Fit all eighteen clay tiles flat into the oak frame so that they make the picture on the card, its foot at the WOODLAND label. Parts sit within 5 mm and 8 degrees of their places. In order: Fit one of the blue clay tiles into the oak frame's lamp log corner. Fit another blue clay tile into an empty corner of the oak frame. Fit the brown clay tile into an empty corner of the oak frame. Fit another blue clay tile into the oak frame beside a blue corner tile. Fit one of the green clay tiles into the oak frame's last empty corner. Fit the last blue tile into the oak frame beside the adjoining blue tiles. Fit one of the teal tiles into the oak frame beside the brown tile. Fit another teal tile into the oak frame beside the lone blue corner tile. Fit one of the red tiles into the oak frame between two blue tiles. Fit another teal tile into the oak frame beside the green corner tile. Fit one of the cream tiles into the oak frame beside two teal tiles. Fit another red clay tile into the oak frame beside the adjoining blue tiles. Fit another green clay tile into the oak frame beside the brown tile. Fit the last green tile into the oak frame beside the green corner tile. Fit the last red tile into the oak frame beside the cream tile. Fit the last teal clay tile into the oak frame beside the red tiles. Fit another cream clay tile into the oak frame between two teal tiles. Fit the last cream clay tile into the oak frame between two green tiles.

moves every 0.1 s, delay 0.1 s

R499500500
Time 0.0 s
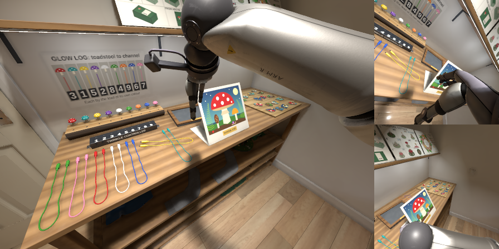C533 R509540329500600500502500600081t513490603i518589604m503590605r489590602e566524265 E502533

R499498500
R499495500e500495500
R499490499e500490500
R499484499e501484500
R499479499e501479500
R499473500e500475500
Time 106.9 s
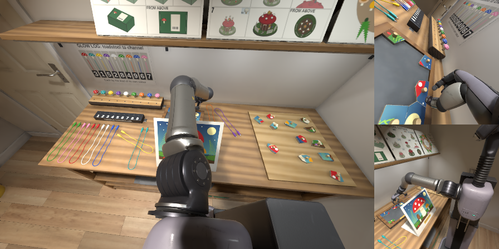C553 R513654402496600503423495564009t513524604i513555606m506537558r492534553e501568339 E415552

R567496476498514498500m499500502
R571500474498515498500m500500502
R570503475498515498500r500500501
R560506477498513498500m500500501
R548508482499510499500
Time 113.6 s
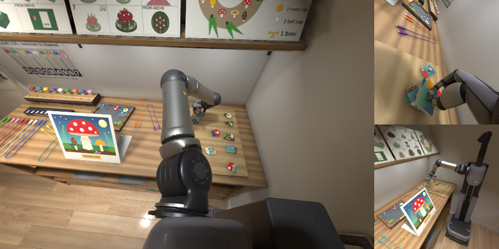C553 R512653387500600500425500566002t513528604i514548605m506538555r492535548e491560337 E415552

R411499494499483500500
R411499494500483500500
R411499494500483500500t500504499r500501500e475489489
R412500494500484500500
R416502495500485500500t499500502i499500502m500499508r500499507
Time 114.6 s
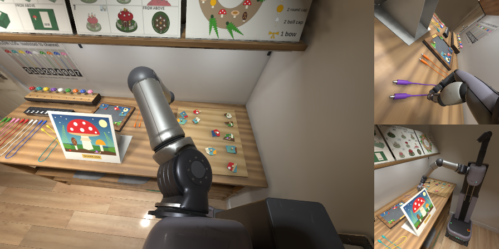C553 R454655384500600500406500533000t512532605i514541605m506537562r492534555e473557329 E415552

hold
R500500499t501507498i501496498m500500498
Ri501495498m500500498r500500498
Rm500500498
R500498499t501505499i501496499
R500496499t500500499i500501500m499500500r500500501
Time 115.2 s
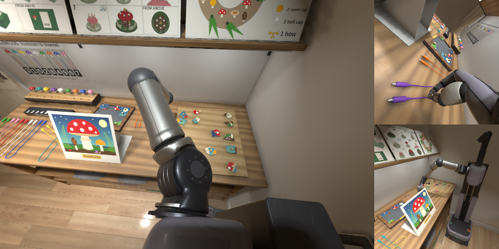C553 R453656384500600500405500533000t512534604i514543605m506537559r492534552e472557329 E415552

R501494499t500493500i499507501m500500503r500500503
R506493499500501500500t500489500i498512500m500500504r500500504
R514493499500502500500
R529494499500504500500r500500501
R543495499500505500500t500498500
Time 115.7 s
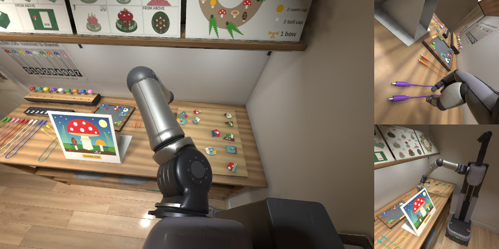C553 R456654384500600500406500534008t512525604i513554606m505537562r492534556e473555329 E415552

R556497498500507500500
R564500499500508500500
R568502499500509500500
R566504499500509500500
R556506498500508500500e522509510
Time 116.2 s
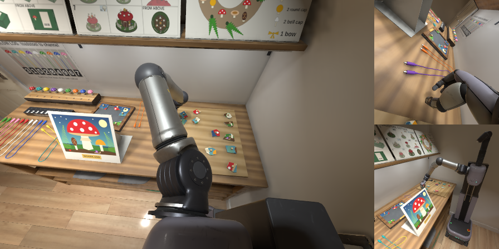C553 R479654384500600500410500544010t512523604i513555606m505537562r492534556e480556333 E415552

R543508498500506499500e520509509
R527509499
R515508499
R505505499501501500500
R501502499
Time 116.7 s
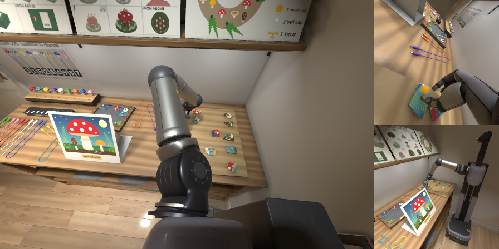C553 R494657384500600500413500549010t512523604i513555606m505537562r492534556e486559335 E415552

hold
R500499499500500500500
R500499499
hold
R499502499
R499508499
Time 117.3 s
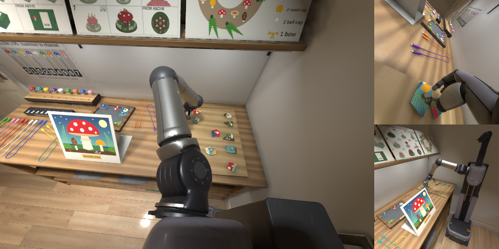C553 R494658384500600500413500550010t512523604i513555606m505537562r492534556e486559335 E415552

R499512499499500500500
R500513499t500501500i500499500
R500511500t500506500i500495500
R500510499
R500507499t500505500i501494500
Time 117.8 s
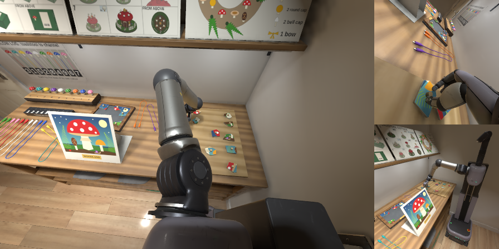C553 R494663384500600499413500550004t512527605i513552606m505537562r492534556e489562337 E415552

Rt500505500i501494500
Rt500501499i500497499
Rt501506498i501494498m500500499r500500499
Rt501508497i501492497m500500497r500500497
hold
R500494499m500500497
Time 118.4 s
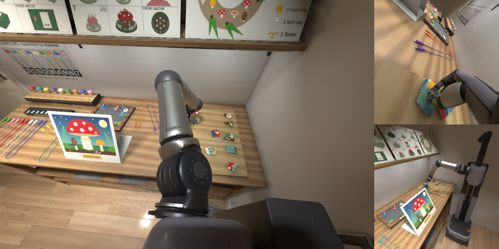C553 R494664384500600499413500550001t512529604i513549606m505537560r492534553e489563337 E415552

R499486499m500500497r500500498
R496477499500499500500r500500498
R490473499501497500500
R478474499501494500500m500500497r500500498
R464480499500491500500
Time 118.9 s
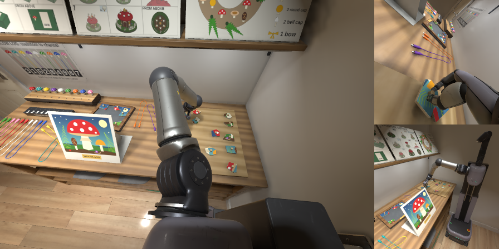C553 R492656384500600500412500547001t512529604i513549606m505537557r492534551e485558335 E415552

R450487499500488500500
R439494499500485500500r500501499e483494492
R433498499500484500500e483499493
R431500499500483500500e483504494
R438503498500485500500e485508496
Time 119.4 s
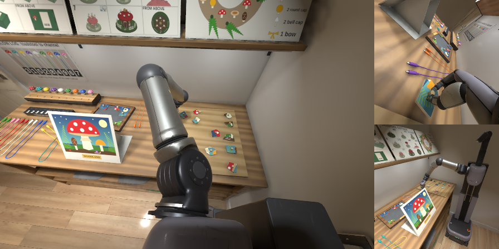C553 R468653384500600499404500529001t512529604i513549606m506537555r492535549e477556331 E415552

R449504498501488500500
R465505499501492500500
R480505499500495500500
R491504499
R497502499500499501500
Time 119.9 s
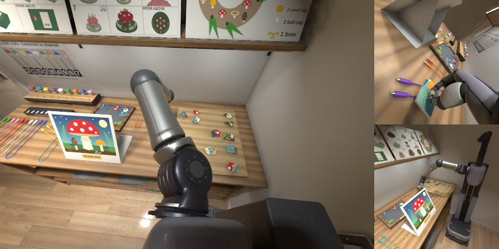C553 R453656384501600500401501517001t512529604i513549606m506537555r492535549e473560331 E415552

hold
hold
R500499499
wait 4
R501499499
hold
hold
hold
B501500500
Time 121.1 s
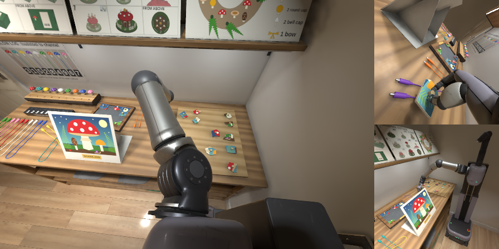C553 R453656384500600500401500517001t512529604i513549606m506537555r492535549e474560331 E415552

B507500500
B519500500
B532500500
B544500500
B554500500
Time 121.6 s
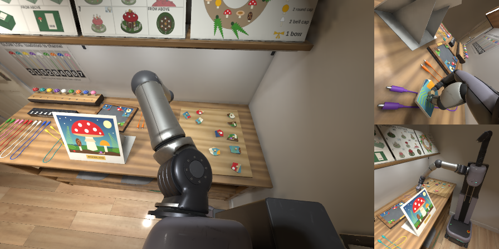C553 R452656384499600500401499516001t512529604i513549606m506537555r492535549e472560331 E415552

B562500500
B566501500
B568501501
B568501501
B566500500
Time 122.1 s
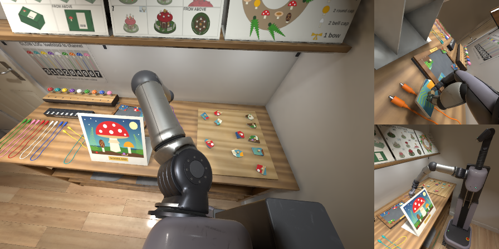C553 R453656384500600500401500517001t512529604i513549606m506537555r492535549e474560331 E415552

B560500500
B551500500
B541500500
B529500500
Rt502507498i501492497r500501499 B516500500
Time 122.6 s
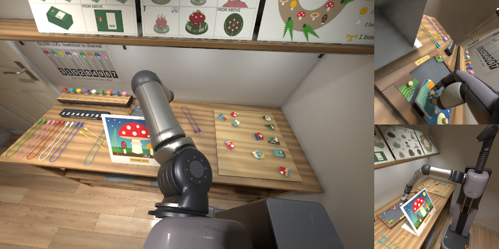C553 R454656384500600500401500517001t512529604i513549606m506537555r492535549e475560331 E415552

hold
hold
hold
hold
hold
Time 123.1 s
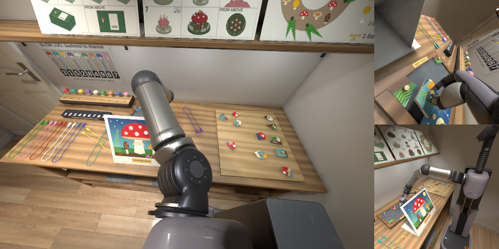C553 R453656384500600500401500517001t514529604i513549605m506537555r492536548e473560331 E415552

hold
hold
hold
R505503499500495500500
R508507500500491500500
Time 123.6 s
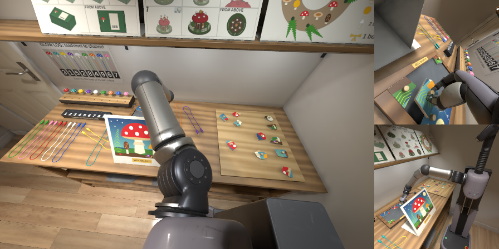C553 R453656384500600500401500516001t514529604i513549605m506537555r492536548e474560331 E415552

R509511500
R505511500500495500500
R502509499
R500505499t499507498
R500505498
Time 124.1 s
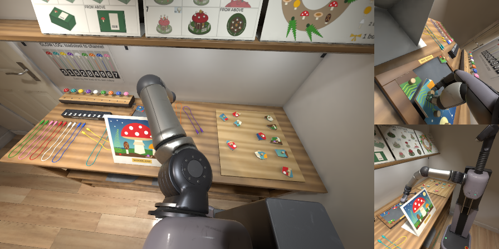C553 R455661384500600500400500508001t513529604i513549605m506537555r492536548e476565333 E415552

R500506499
R502506498
R503504497
R503502497
R502501497t501505499i501494499
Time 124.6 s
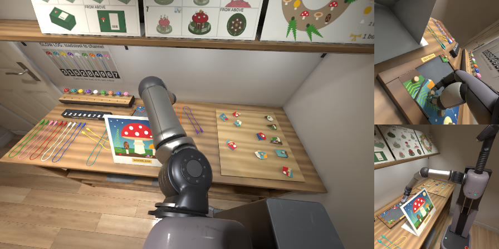C553 R456663384500600500400500508001t512529604i513549605m506537555r492536548e477566333 E415552

R501502498t500502500i500498500
Rt500499500i500501500
R501501499t500498500i500502499
Rt500496499i500503499
Rt500496500i500503500
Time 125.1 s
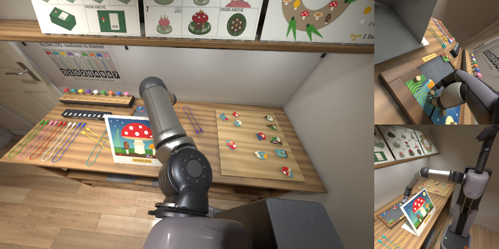C553 R456664383500600500400500508005t512527604i513552605m506537555r492536548e477567334 E415552

Rt500498500
Rt500499500m500500502r500499503
Ri499501500r500499504
R500495499r500499503
R500488499m500500502
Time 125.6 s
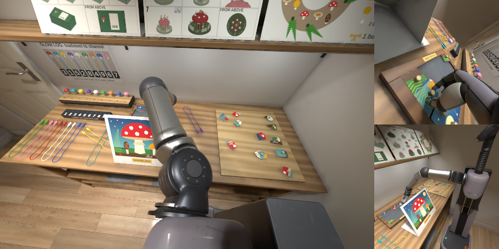C553 R457664383500600500400500508009t512525604i513554606m506537556r492535551e477567334 E415552

R503481499500502500500r500499501
R508477499500505500500m500500502r500499502
R520478500500511500500m500500502r500499503
R534482502500518500500
R549488503500525500500m500500502r500500502
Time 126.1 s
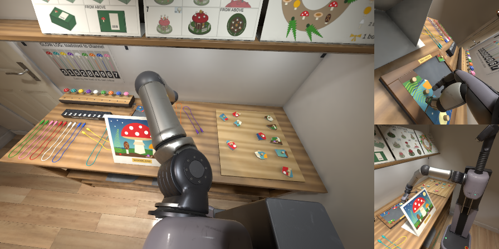C553 R462656384500600500402500518009t512525604i512555606m506537559r492533554e476559332 E415552

R560493504500532500500e516485502
R567497504500536500500m500500502
R570499504500538500500
R571500504500538499500m500500502
R571499505500538499500
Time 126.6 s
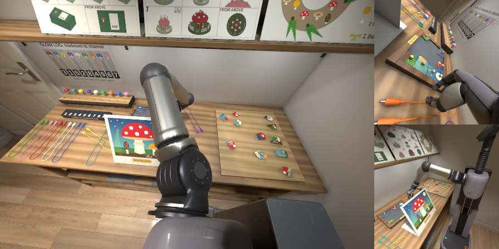C553 R488655386499600500422500563008t512525604i512555606m506536562r492534555e482555333 E415552

R571499505500538499500
R571499505500538500500
R571500505501538500500
R571500505501538499500
R571500504500538499500
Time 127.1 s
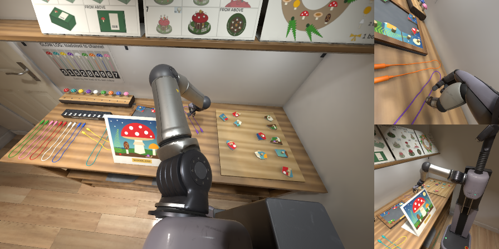C553 R518655389499600500467500594008t512525604i512555606m506536562r492534555e488558336 E415552

R571499505500538499500
R571499505500538500500e522512506
R570500505501539499500
R569501505501538499500
R568503504501537499500
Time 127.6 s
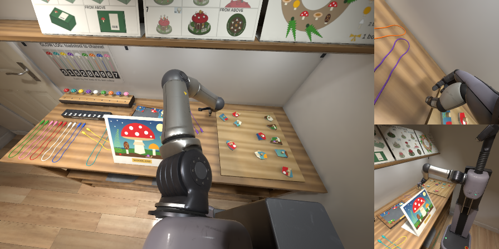C553 R547655391499600500521500598008t512525604i512555606m506536562r492534555e496564338 E415552

R561506504500533500500
R551509503500528500500
R536510503500520499500
R521510501501512499500
R509508500501506499500
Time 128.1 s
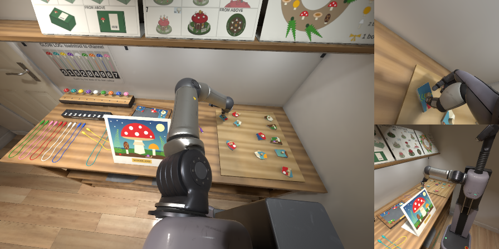C553 R567659393499600500556500583008t512525604i512555606m506536562r492534555e506572339 E415552

hold
hold
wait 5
R498499499
hold
hold
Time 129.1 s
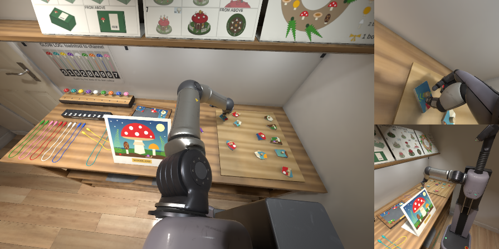C553 R568660393500600500557500582008t512525604i512555606m506536562r492534555e507573339 E415552

R499503499
R499507500499500500500t500503501i501494500
R499510499
R499509499t500505500i501493500
R499506499t500506500i501493500
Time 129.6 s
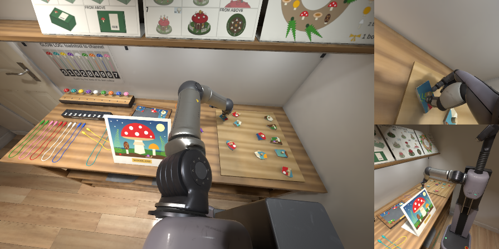C553 R568663393500600499557501582004t513527605i513550606m506536562r492534555e508574339 E415552

Rt500503499i500497499
Rt501507498i501493497m500500498r500500499
Rt501508497i501491496m500500497r500500497
Rt502512497i502490496
R499498499i502489497m500500497
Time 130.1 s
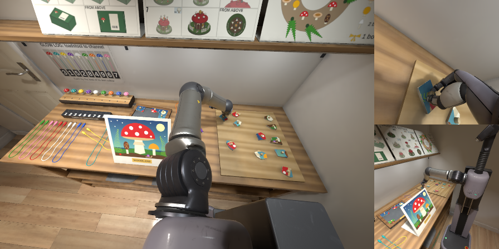C553 R568664394500600499557501582002t512528605i513548606m506536560r492534553e508575339 E415552

R500491499t501510498i501490498r500500498
R499482499t501509498i501490497m500500497r500500498
R493475499500497500500t501507498i502491497r500501498
R482472499500494500500
R465476500500487500500t501508498i501492497
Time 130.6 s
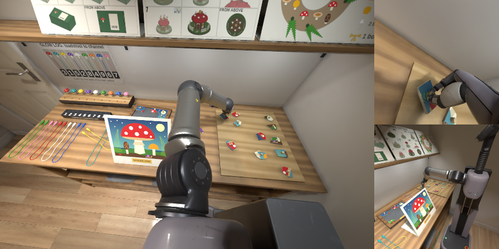C553 R567659393500600499556501583002t512528605i514548606m506537557r492534550e504571339 E415552

R448482501500481500500
R431490502500474500500e471472494
R420495501500470500500e471474493
R415499501501468500500
R417501501501469500500
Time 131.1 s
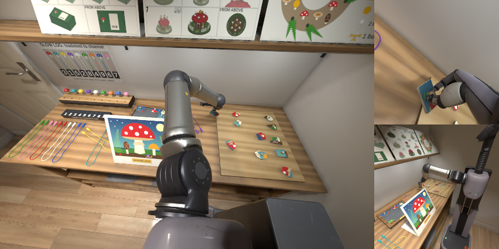C553 R543653394500600500528500596002t512528605i513548606m506537556r492535550e492560337 E415552

R428504501500473500500
R443506501500478500500
R463506500500486501500
R479505500500492501500
R491503499
